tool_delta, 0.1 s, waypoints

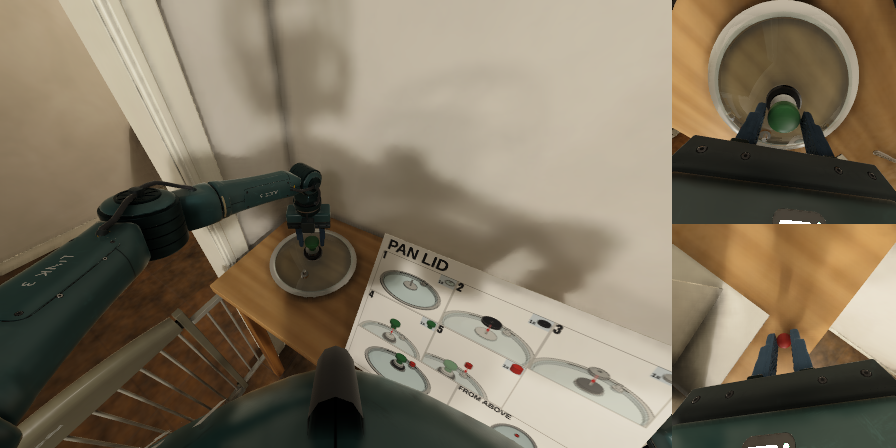R 500 545 93, -13 89 44, 96 0 28, 19. L -70 488 466, 1 100 1, 100 -1 2, 49. Base. Head 0 42. Camera 1432, 0 67 74, 100 0 0

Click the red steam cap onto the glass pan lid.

R545513468505501492481 L500500501501500501509 B500500500 E501498
